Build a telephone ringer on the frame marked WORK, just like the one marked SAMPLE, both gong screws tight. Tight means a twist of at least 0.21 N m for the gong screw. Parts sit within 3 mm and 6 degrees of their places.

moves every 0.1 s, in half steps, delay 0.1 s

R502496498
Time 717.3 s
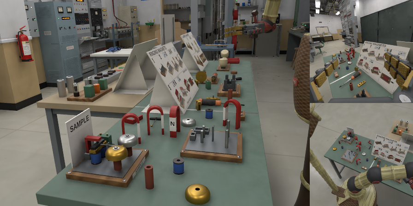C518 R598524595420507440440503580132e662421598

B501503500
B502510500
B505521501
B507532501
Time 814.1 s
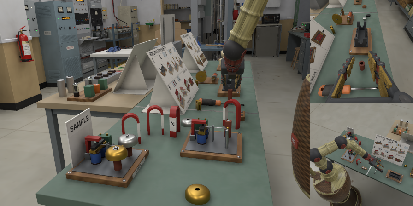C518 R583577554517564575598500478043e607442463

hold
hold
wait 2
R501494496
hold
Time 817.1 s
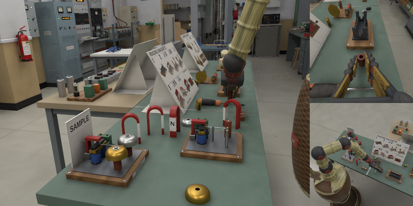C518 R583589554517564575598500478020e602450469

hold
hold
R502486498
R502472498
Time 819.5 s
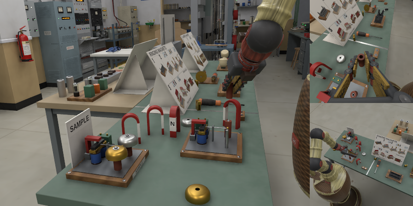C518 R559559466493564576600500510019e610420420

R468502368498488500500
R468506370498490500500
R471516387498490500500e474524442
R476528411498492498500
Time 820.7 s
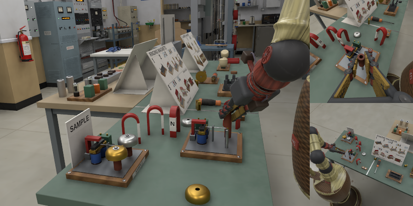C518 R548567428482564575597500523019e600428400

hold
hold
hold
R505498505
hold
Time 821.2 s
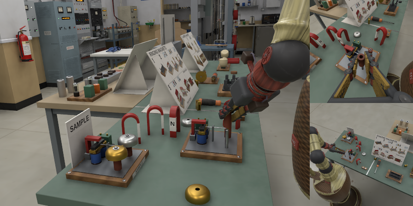C518 R548567427483564575597500523019e600428400

R503498505
hold
hold
hold
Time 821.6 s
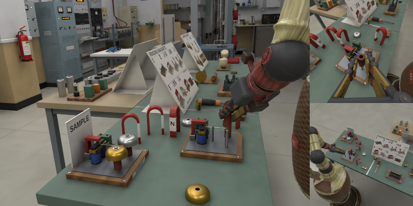C518 R548567428483564575597500523019e600428400

R503504504
R505510505
R505512505
R503508504
R502508502
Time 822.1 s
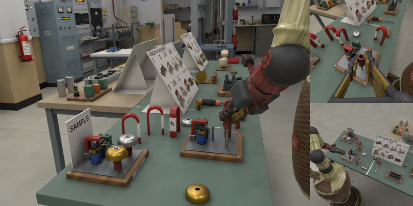C518 R549569429483564575597500523019e599430400

R502508502
hold
hold
hold
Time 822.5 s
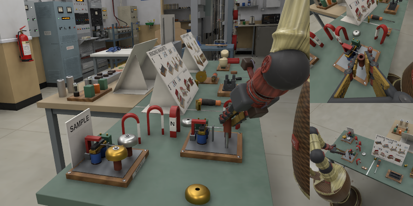C518 R549571429483564575597500523019e598431399

hold
R502508502
R502520502
R502528502
R502530502
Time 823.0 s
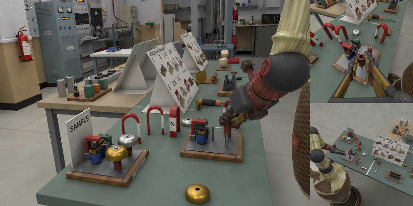C518 R549573429483564575597500523019e597433399

R502530502
R502530502
R502528502
R502526502
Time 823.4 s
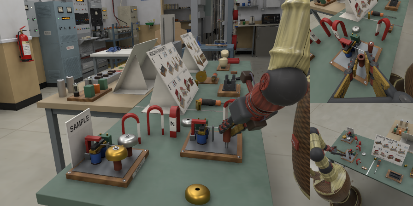C518 R549579429483564575597500523019e593437396

R502518502
R502510502
R502504502
hold
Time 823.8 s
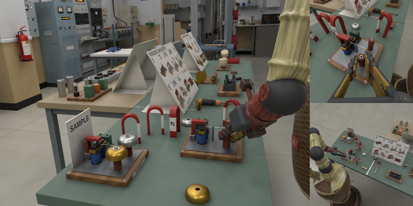C518 R548584429483564575597500523019e591441395

Re503504505
hold
hold
hold
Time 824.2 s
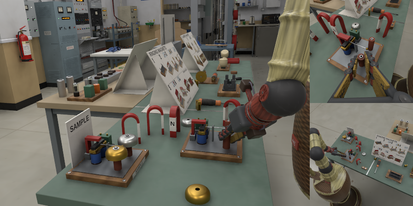C518 R548584429483564575597500523019e591441395

R502498502500500500510
R502498502500500500509
hold
hold
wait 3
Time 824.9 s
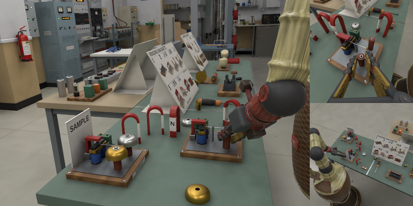C518 R548584429483564575597499523027e591441395

hold
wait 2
R502480502500500500540
R502462502498500500540
R503432504490502500540
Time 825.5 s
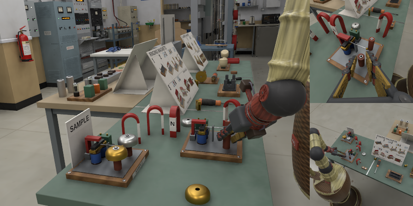C518 R549584429483564575597499523028e592441396

R501416514484504499540
R485418548471506500540
R470438587463510499540
R461466610461512498540
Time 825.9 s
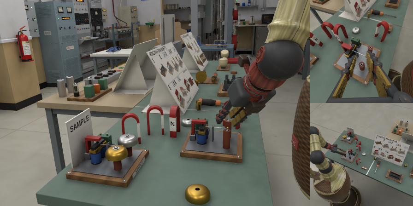C518 R548570432484572567598502521036e601426406

R459486612463512497536
R459498612463510497500
R458498614463510497500
R460498618463512497500
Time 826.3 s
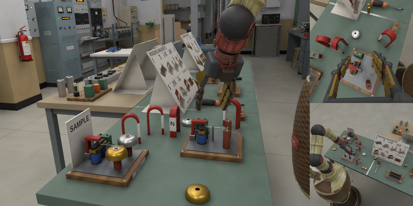C518 R539566454490588546599505512071e603417424

R459498620462512495500
R459508620462512495500
R459530612460512496500
R470558587464512495500
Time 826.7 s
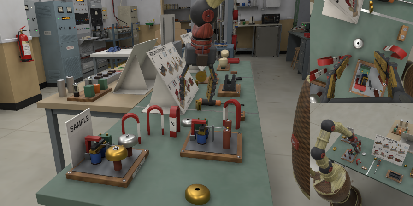C518 R532566474495597524600504504080e591413443

R485580546473508495500
R498580513483504497500
R503562495
R503534493
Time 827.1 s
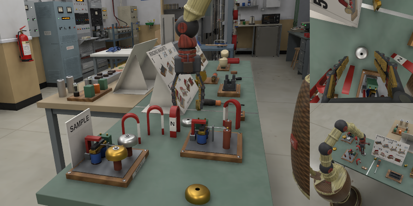C518 R526579490501600501600499496080e579425460

R503514493
hold
hold
hold
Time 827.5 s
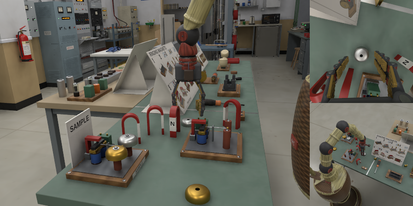C518 R526586489500600499600500496080e576428462

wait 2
R501498496
hold
R501496496
R502496498
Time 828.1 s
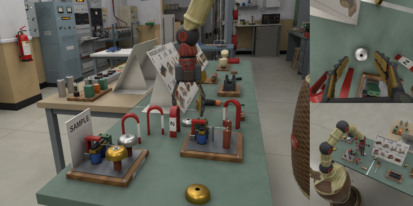C518 R526586489500600500600500496080e576428461

hold
hold
R502510500
R502522502
R504532501
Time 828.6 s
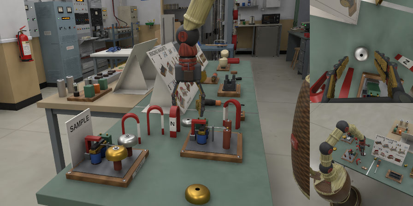C518 R526587488500600500600500496080e576428462

R500532502
R502526500
R502518500
R502506498
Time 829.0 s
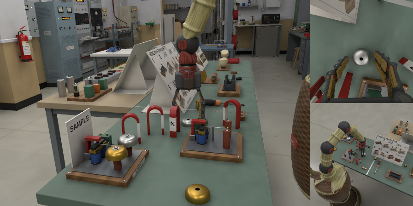C518 R527594489500600499600500496080e573433464

hold
hold
hold
R502498500500500500460
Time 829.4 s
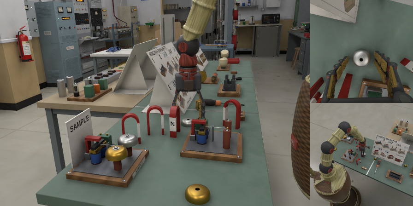C518 R526595489500600500600500496080e572434464

R502498500500500500460
R502498500500500500460
hold
R502496500500500500460
R502496498500500500460
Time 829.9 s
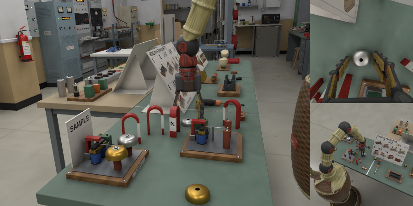C518 R526595489500600500600500496072e572434464

R502498498500500500460
R502498498500500500490
R502498500500500500490
R502498500500500500490
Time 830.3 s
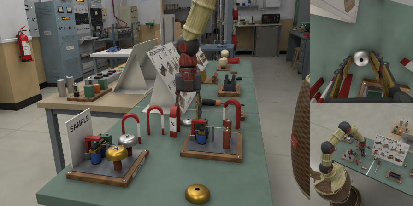C518 R526595489500600500600500496056e572434464

hold
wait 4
R502486498
R502474498
R502456500
